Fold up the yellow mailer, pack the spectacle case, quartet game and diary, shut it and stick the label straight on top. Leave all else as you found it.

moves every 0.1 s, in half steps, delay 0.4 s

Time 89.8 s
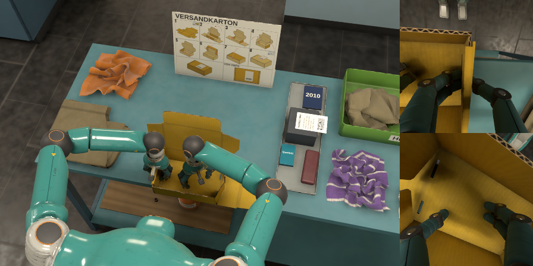C558 R485871432500600500405499468064t500458645i512540647m488539647e542805385 L449869437493600502403492523003t500507644i512487644m488487644e383789424

L497510505499500496500t500501500i500499500m500499500
L499506506497500495500t500502500i500498500m500498500
Rm500508501 L500502508497500495500t500503500i500497500m500497500
Rt500497500i500506501 L502496508499500494500t500504500i500496500m500496500
Rt500496500m500509501 L503492505501500494500t500514501i500490501m500490501
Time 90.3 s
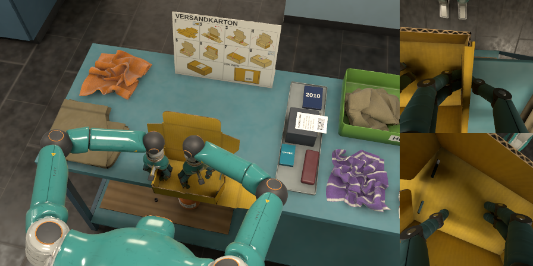C558 R485871432500600500405500468064t500459646i512540647m488540647e542805385 L449869438493600502403493523004t500507643i512486645m488486645e382789424

L502494501499500496500i500492501m500492501
L502496501t500510501i500496501m500496501
L502500501500500498500i500500501m500500501
hold
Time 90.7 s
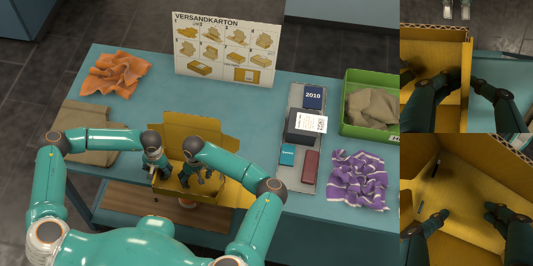C558 R485871432500600500405500467064t500459646i512541647m488540646e543805385 L449869438498600500403498523011t500511644i512483645m488483645e380789424

hold
hold
hold
hold
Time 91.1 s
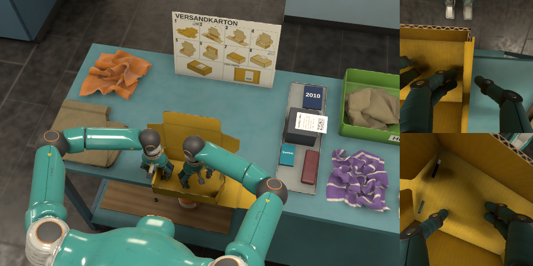C558 R485871432500600500405500467066t500457646i512541647m488541646e543805385 L450867438500600500403500523031t500524645i512476646m488476646e379789424

Rt500499500 L499504502
L499506504
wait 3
Rm500509502 L500476502
L500448502
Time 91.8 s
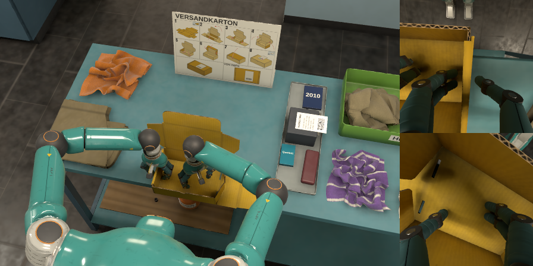C558 R485871432500600500405500467067t500457645i512541647m488541646e543805385 L450868439500600501403500523030t500524645i512476647m488476646e379789424

Ri500504501 L499434502498500500500
Rt500500501 L493436504
L480454509
L468480514
Rm500508501 L476504512
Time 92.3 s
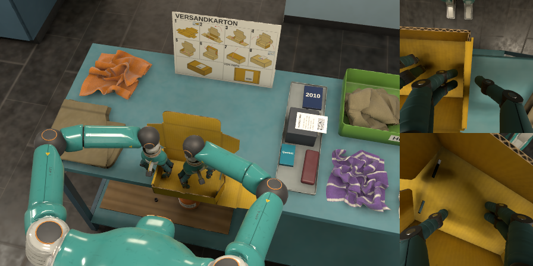C558 R485871432500600500405500467067t500457645i512542647m488541647e543805385 L450862438501600501403500523030t500524645i512476647m488476646e378786424

Rt500500499 L491516506
L499522502
Ri500503500 L500522502i500499500m500499500
L500528502t500501501i500498501m500498501
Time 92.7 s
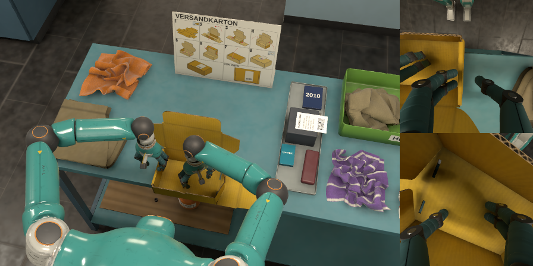C558 R485871432500600500405500467067t500457646i512542647m488541647e543805385 L446852440500600500403500523030t500524645i512476647m488476646e374780423

L499532502i500497502m500496502
Rt500501500 L497532503i500495503
L495532503i500493504m500493504
Ri500503501 L495532503i500492504m500492504
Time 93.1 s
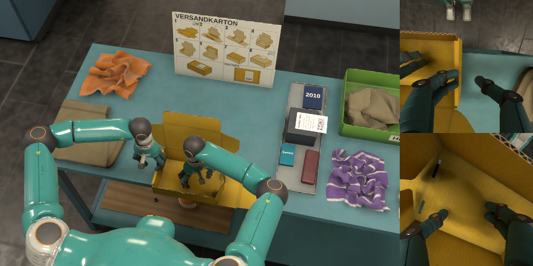C558 R485871432499600500405499468067t500457645i512542647m488541647e543805385 L445853440501600500403501523028t500524645i512479645m488479645e373781423

Rt500501501 Li500491505m500490505
Li500490505m500489505
Rt500502501 Li500489505m500488505
Ri500502501 L495530503t500503500i500484505m500484505
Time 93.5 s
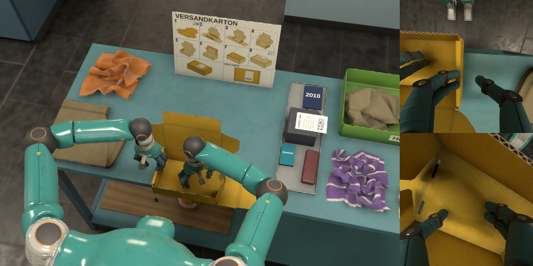C558 R485871432499600500405500468067t500457645i512541646m488541646e543805385 L446854440503600500403503523027t500525646i512481644m488481644e373782423

L493518504t500507500i500479504m500478504
Rt500502500 L493504504i500477504m500476504
L498488507496496501500i500478503m500477503
L499464515490490494500i500496499m500496499
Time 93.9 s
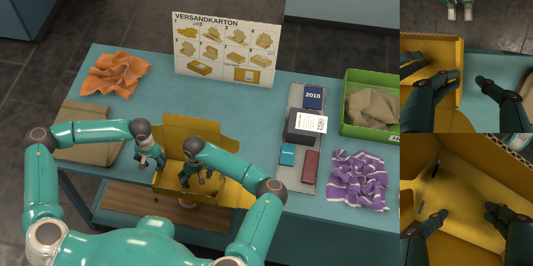C558 R485871432500600500405500468067t500457646i512541646m488541646e543805385 L446854440503600500403503523028t500525646i512480645m488480645e373782423

L498446527479478480500i500508498m500508498
L499444537468468469500i500510498m500511498
Ri500501501 L500444543460464462500i500507499
L500444543459462460500
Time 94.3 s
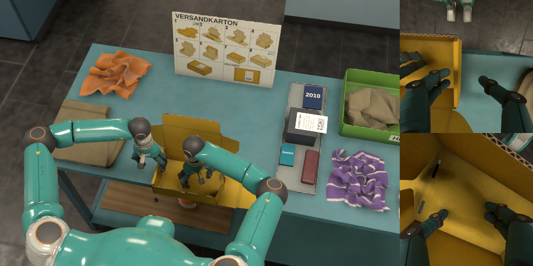C558 R485871432500600500405500468067t500458646i512542647m488541646e543805385 L445853440502600498402502522055t500532646i512459649m488459649e373782423

L500446543459462460500
Rt500501499 L500448541459462460500m500501500
Ri500500501 L502448541459462460500
Rm500507501 L502448541459462460500
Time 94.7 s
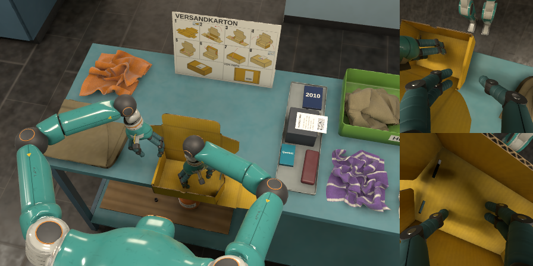C558 R485871432500600500405500468067t500458646i512542647m488542647e543805385 L445840447525595480403525498048t500532646i512467647m488467647e367781421

Rt500499500 L501448539460462462500
L501450537462464462500
L508458533465466465500
L518470524470472470500
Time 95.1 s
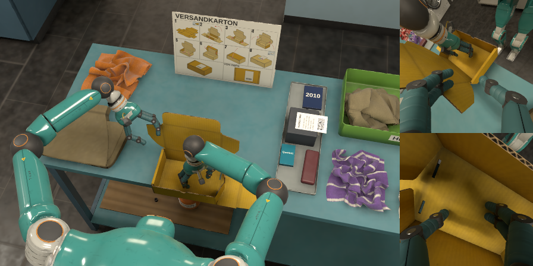C558 R485871432500600500405500468065t500459645i512542647m488541647e543805385 L446826455560573466421546460046t500532646i512469647m488469647e362785419

Rt500499501m500508501 L539494507481484482500
L557518490
L564526484
Rt500498500 L560526483506500499500
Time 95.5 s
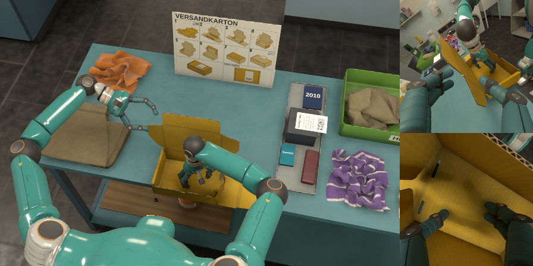C558 R485871432499600500405499468065t500459645i512541647m488541646e543805385 L448814463585543470450548428046t500532646i512469647m488469647e359791417

L537518493523498494500
L513512501543498490500
Rm500509501 L498506507554500487500
L494506508559500488500
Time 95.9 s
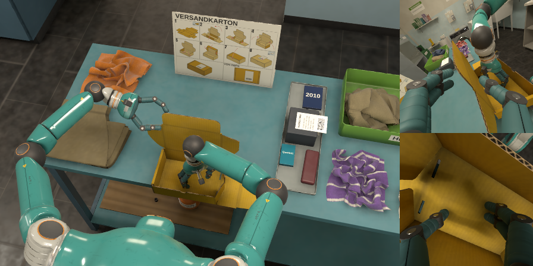C558 R485871432500600500405500468065t500459646i512541647m488541646e543805385 L459815462590533473459546421046t500532646i512469647m488469647e362795418

L495504505561496487500
L497502503561492489500
L496506499559488490500
Rt500498501 L496510499559484490500
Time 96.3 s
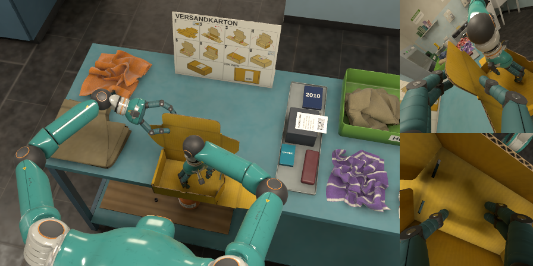C558 R485871432500600500405500467065t500458645i512541647m488541646e543805385 L464817461593534483463569437046t500532646i512469647m488469647e360799416

L497518497559482488500
L498528499557482488500i500502500
L499544506539484491500t500502500i500503499
L501562514517486496500t500504500i500504499
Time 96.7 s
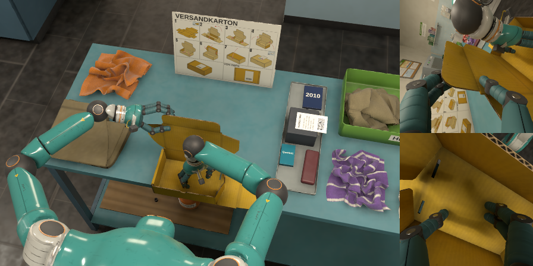C558 R485871432500600500405500468066t500458645i512541647m488541646e543805385 L463817461596529503472593474047t500532646i512468647m488469647e351803410

Rt500498500 L507574521492492502500t500507501i500507499
L512572522475498508500i500511499
R501526498m500510501 L516560508471500509500t500502500i500504499m500501499
L517548492477500508500t500497500i500503499m500506499
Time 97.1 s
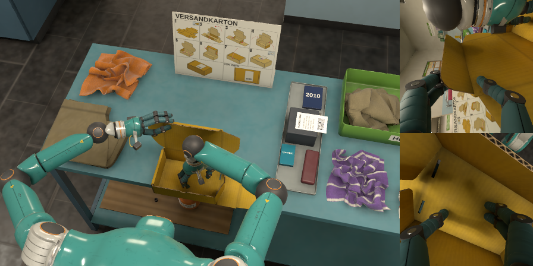C558 R485871432500600500405500468066t500458646i512541647m488541646e542805385 L463821461596516524482598508043t500527645i512464647m488469647e347812403

Rt500498500 L512534489t500493499i500504499m500512498
Ri500501500 L506520492497502503500t500489497i500507499m500518497
L502510483508502500500t500490497
Rt500498500 L497506472520502497500t500510502i500501501m500507500
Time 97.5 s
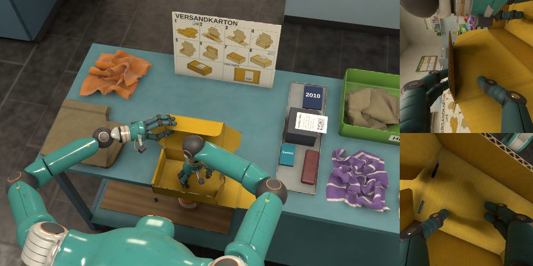C558 R485871432500600500405500468066t500458646i512541647m488541646e542805385 L464832464594521526480598496046t500528644i512464647m488465647e350815404

Ri500501501 L492504469528500495500m500505500
L487502470527500493500m500506500
L458502488517502496500
L424506510508502498500m500509499e473542441
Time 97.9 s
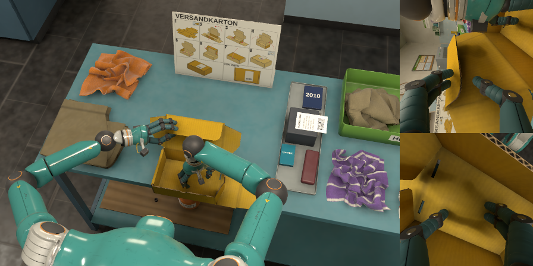C558 R485871432500600500405500468066t500458646i512541646m488541646e543805385 L465835461594521526479598496034t500519642i512470645m488466646e349816403

L405510523502500500500i500501500m500509499e472530443
L401514524e472518451
L407512525m500501500
Ri500500501 L427514520m500497500
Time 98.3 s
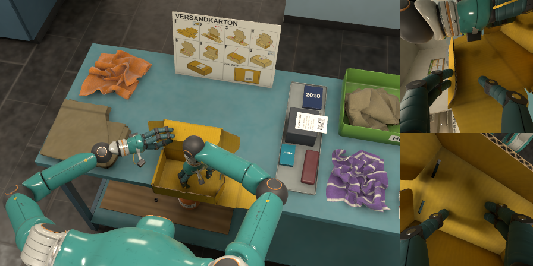C558 R485871432500600500405500468066t500458645i512541646m488541646e543805385 L460834455595512529483597516047t500531645i512468647m488465647e345824394

L458508512
Rm500510502 L487504505m500497500
hold
hold
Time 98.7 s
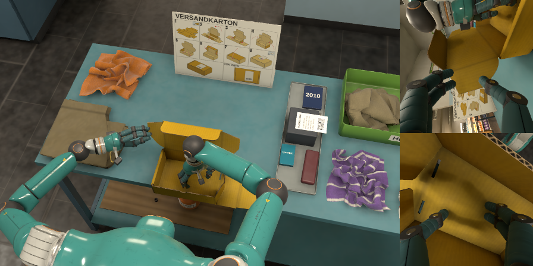C558 R485871432500600500405500468066t500458645i512541646m488541646e543805385 L440835459595512530483597517044t500532645i512469647m488473646e339828383

hold
hold
L501504504
hold
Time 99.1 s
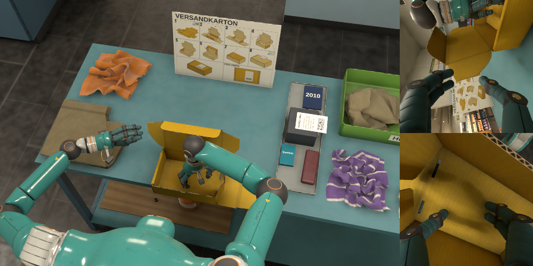C558 R485871432500600500405500468066t500458645i512541647m488541647e543805385 L434836461595511529483597517045t500532645i512469647m488469646e338828381

hold
Rm500510501
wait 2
L499504506514516505500t500503500i500497500m500497500
L501504512527534510500
Rt500499500 L502504516534544514500
L502504516539550515500
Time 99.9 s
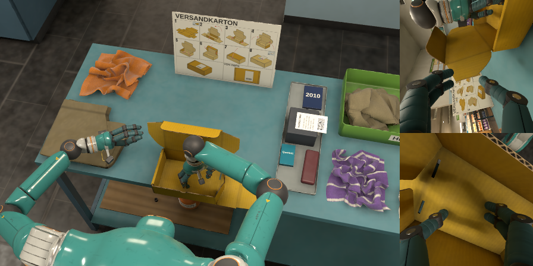C558 R485871432500600500405500468066t500458645i512541647m488541647e543805385 L434836461595511529483597517045t500532645i512469647m488469646e338829381

L500504516539552517500
L501504514539550517500
L505504513539548517500
L515502509534544514500
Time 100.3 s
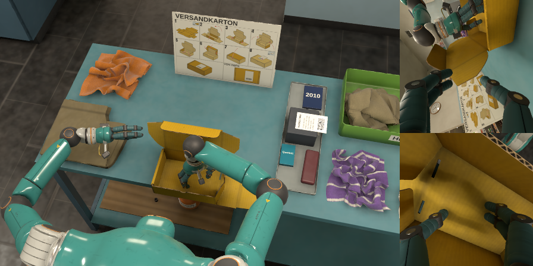C558 R485871432500600500405500468066t500458645i512541647m488541647e543805385 L434837462599515507483590541050t500534645i512466647m488467646e344828389

L543502498521528509500
Ri500499501 L564502484
Rm500510501 L547496464500494502500
L521492443500486502500
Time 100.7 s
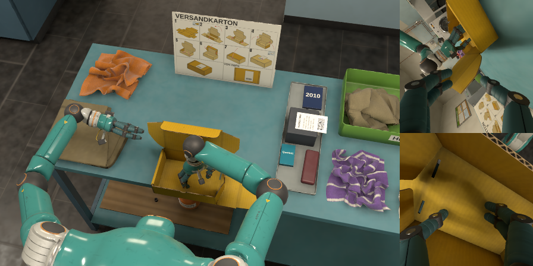C558 R485871432500600500405500468066t500457645i512541647m488541647e543805385 L435837464593530477495571570051t500534645i512466647m488467646e356820405

L511490434500488500500
L521488433498492499500t500499500e457522457
Rt500500501 L542492444498490499500
L558496461498486499500t500496500
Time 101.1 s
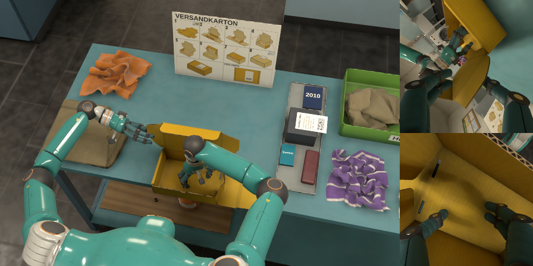C558 R485871432500600500405499468066t500458645i512541647m488541647e543805385 L445837458590535474496566575052t500535645i512466647m488466646e361819408

L567502480498472500500t500495500
L569506497500458500500t500494500
L558508511500452498500e495500495
L540506513500456498500e494494499
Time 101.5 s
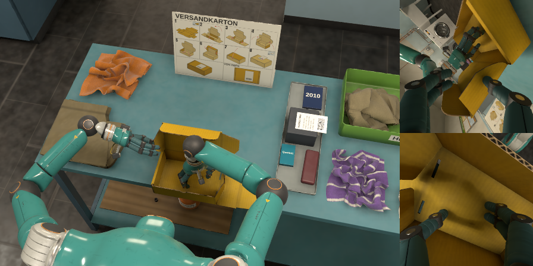C558 R485871432500600500405500468066t500457646i512541647m488541647e543805385 L452834445592535483489566574055t500539646i512466647m488466646e351823399

L506502490500472498500
Rt500500499 L470498468
Ri500499500 L443498462t500501500
L438496472t500502500
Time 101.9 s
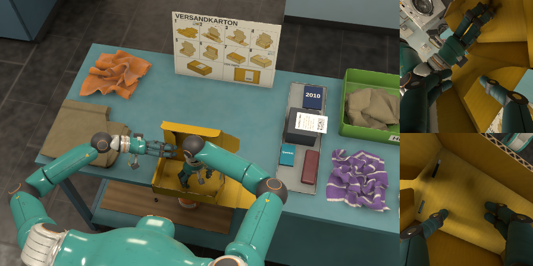C558 R485871432500600500405500468066t500458646i512541647m488541647e543805385 L465835445593535512467566567049t500533646i512466647m488466646e349824398

L459498485
Lt500502500
hold
L501502504
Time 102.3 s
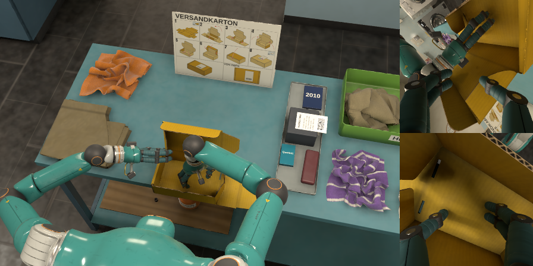C558 R485871432500600500405500468066t500458645i512541646m488541646e543805385 L457834439592535519462566564049t500533646i512466647m488466646e341821392

Rt500500501i500498501
hold
L499502502
L497500505
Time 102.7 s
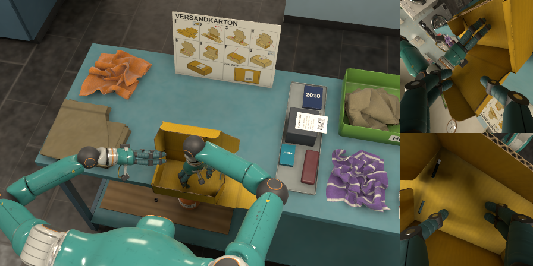C558 R485871432499600500405499468067t500458645i512542646m488541646e543805385 L454834438592534519462566564051t500535646i512466647m488466646e336819389

hold
hold
L500502502
hold
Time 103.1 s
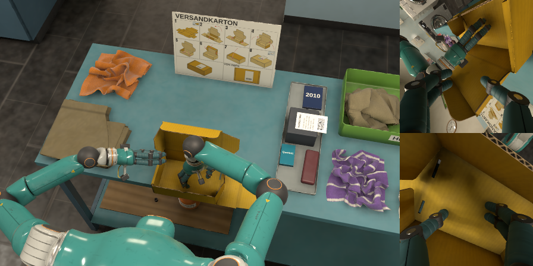C558 R485871432500600500405500468066t500458646i512542646m488541646e543805385 L454834438592534519462566564051t500535646i512466647m488466646e336819389

R501516496t500508500i500491500m500494501 L491506488t500497500i500502500m500501500
R501500496t500505499i500496500m500497500 L473514465t500490498i500508499m500507499
R501474496t500516498i500488499m500488499 L472518460497502515500t500496500i500503500m500503500
R499442494t500525493i500481496m500478496 L489516472495506540500t500489498i500509499m500509499
R496418493t500526492i500479495m500477495 L505514488495508557500t500503501i500498500m500499501
R498430492t500494502i500502501m500501501 L508514500494508551500
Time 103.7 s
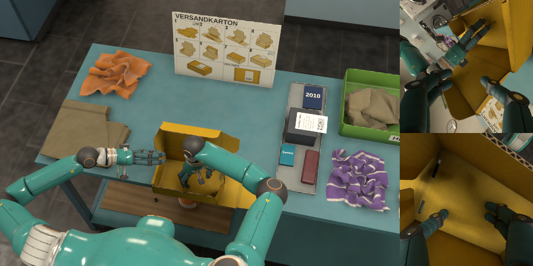C558 R485871432500600500405500468065t500458646i512541647m488541647e543805385 L453834437592535519462566564051t500534646i512466647m488466646e335819388

R499464496i500509503 L503508503496504528500
Lt500503500m500498500
hold
hold
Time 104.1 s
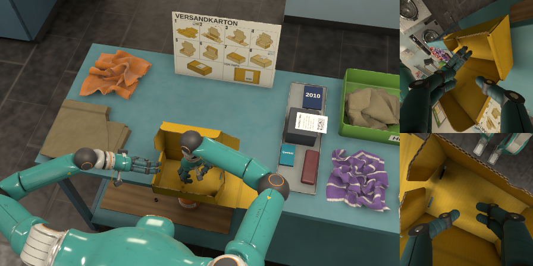C558 R485860431502600500405502468021t500484640i512522643m488522644e544800386 L450838430581557515448556565035t500526644i512473646m488473646e334810392

R500482498 L504504499499502513500
R500462490 L508506500497504530500
R509452469 L513510501495508547500
R522454447 L515516501494510559500
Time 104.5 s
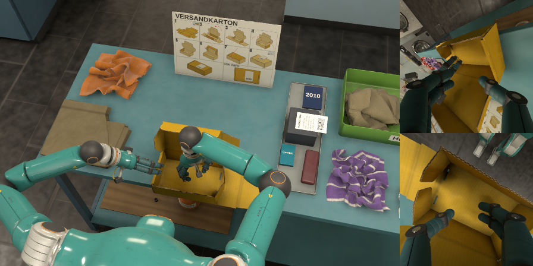C558 R485855430502600500405502468044t500469645i512530646m488530646e544797387 L450839431574566513443551565045t500532645i512469646m488469647e337807397

R551468446 L515514503493510565500
R577486452498500499500 L515514503494508567500
R591496459 L519516503495508565500
R594500463499502504500 L526520506496508559500
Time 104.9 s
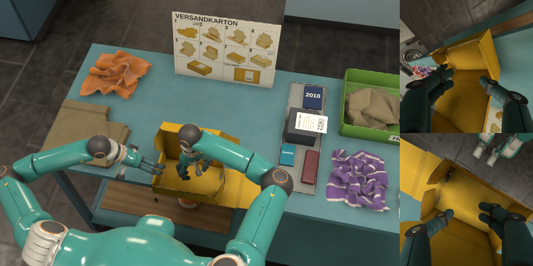C558 R485848427502600500405502468045t500468645i512530646m488530646e547794386 L451840431559580509436540566046t500532645i512469646m488469647e345804406

R584510463503510520500 L552528510497506538500
R572520464507520535500 L576540514499502515500
R563526464507524546500 L572554515
R559530465508526550500 L555566513500500500500
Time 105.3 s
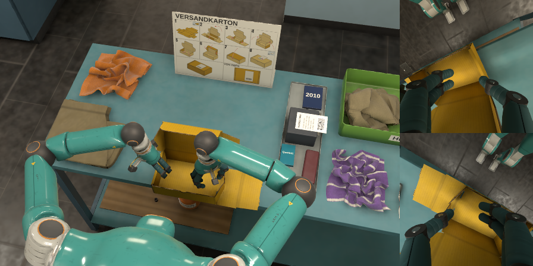C558 R500843416503600500405502468045t500468645i512530646m488530646e562791376 L454844431515599503428509569046t500532645i512469646m488469647e372796421

R557530465508528551500 L531582507
R557530465510528551500 L511590502
R559530465511528553500 L500572500
R558532467511528553500 L498546500
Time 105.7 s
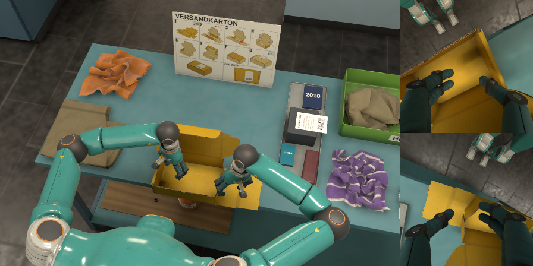C558 R516846408479598505404481480045t500468645i512530646m488530646e580793352 L467852434497600501430497571046t500532645i512469646m488469647e394797424

R558534467510528551500 L500532500
R557536465508528550500 L500526498
R552532469507526546500 L498524500i500499501
R544526477508522539500 Lm500497502
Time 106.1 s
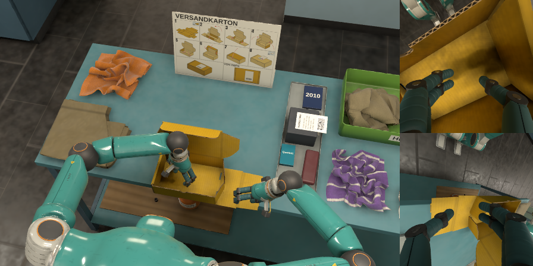C558 R528852401446582519416445496045t500468645i512530646m488531646e589791322 L471869435497600500430497571046t500532645i512469646m488469647e399805421

R526516488506512523500 Li500498502
Li500497502m500496502
Lm500495503
Lt500499501i500496503
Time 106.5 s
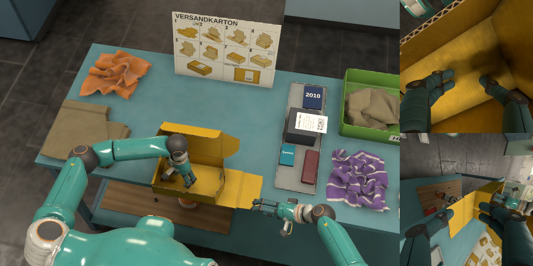C558 R540858393426556538442419507045t500468645i512530646m488531646e588796303 L471871435498600501430498571044t500532645i512471645m488471645e399807420

Lm500494503
L496524501i500496503
R501498504 Li500495503m500493503
R501498506 Li500495502
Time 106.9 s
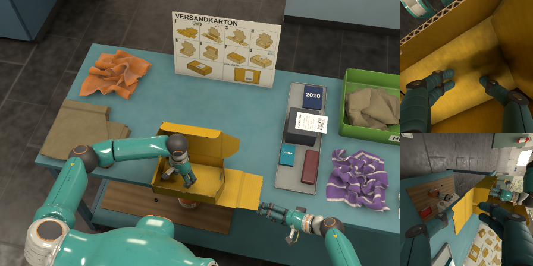C558 R543860392423547543451413507045t500468645i512530646m488531646e586801299 L471871435499600500430499571044t500532645i512471645m488472645e399807421

Lm500492502
Li500494502
Lm500491502
Lt500501500i500494502
R507516502500502508500
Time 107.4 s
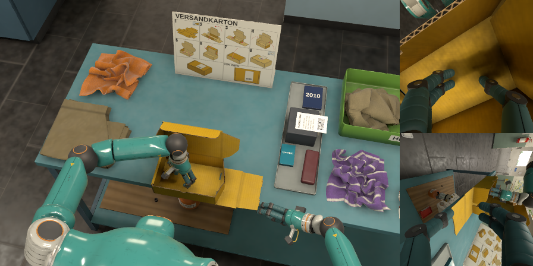C558 R543860392423547543451413507045t500468645i512530646m488531646e586801299 L471871435499600500430499571043t500532646i512471646m488471646e399807421

R513546503498506519500 Li500494502m500490502
R517574502499508529500 Li500493502
R519588504498508535500
R513594511497506532500 Lt500502500
R502592524498504519500 Lm500489503
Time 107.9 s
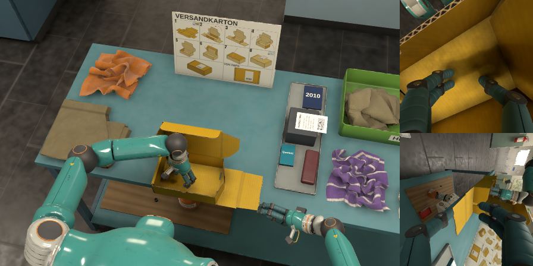C558 R544863392421544544455411508045t500468645i512530646m488531646e586803300 L471871435499600500430499571044t500531646i512470646m488471646e399807421

R477570530499502506500
R442536531 Li500493502
R427506528498498500500
R431492523498494500500 Li500493502m500488502
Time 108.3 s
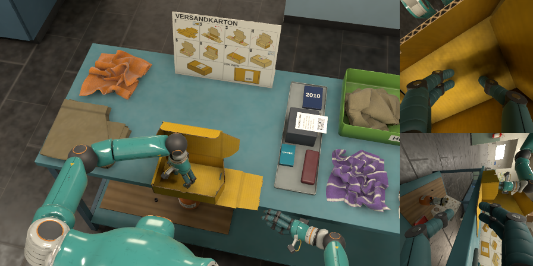C558 R547881393416525547477403511045t500468645i512530646m488531646e578824305 L471871435499600500430499571044t500532645i512470646m488471646e398807421

R441480521500490498500 Li500492502
R452470516500488498500 Lt500499500
R464458513500490500500m500501500 Lm500488503
R474448511500490500500 Lm500488503
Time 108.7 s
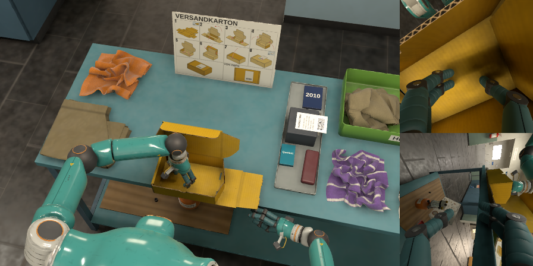C558 R534888399414523546480403511045t500468645i512530646m488530646e572832311 L471871435499600500430500571045t500533645i512470646m488470646e398807421

R478438512500484498500
R475428514500478498500m500503501
R473422523499474496500 Lm500487503
R468420537499474494500m500517504
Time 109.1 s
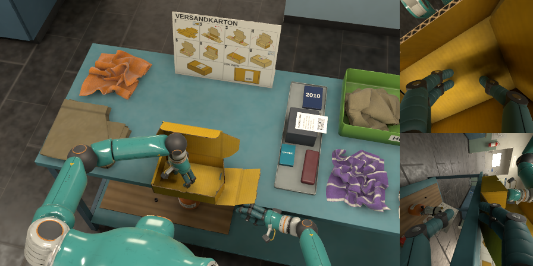C558 R524880402411524540478403509045t500468645i512530646m488530646e574830314 L470871435499600500430499571046t500532645i512469646m488470646e398807421

R475434549496484493500m500512502e505474563
R478448561496496493500m500509501e499482556
R479456565497502486500e500476551
R478468555495504479500
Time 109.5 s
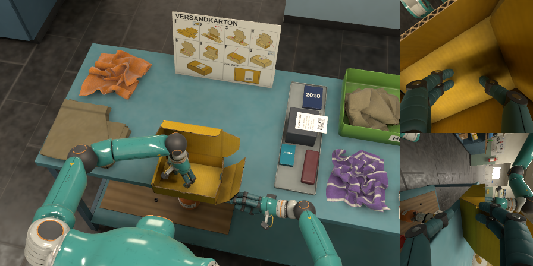C558 R519864406407527524474404506043t500468645i512530646m488526646e578823320 L470871435499600500430499571046t500532645i512469646m488469646e398807421

R477478541493504473500m500502500
R471492524492502469500m500501500 Li500494502
R476498512493502473500m500499500
R489500505m500498500
